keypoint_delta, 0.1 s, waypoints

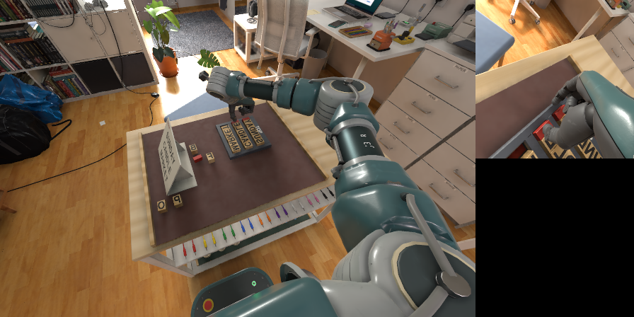R 3 503 578, -3 100 0, 68 2 73, 20, tips 13 23 123, 15 72 125, 6 43 74, -10 40 66, -21 39 60. Base. Camera 551, 0 81 59, 100 0 0

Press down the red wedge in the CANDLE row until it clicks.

R497495499503501499509499505t503499502i501500500m500500500r500500499l499500500 B500500500
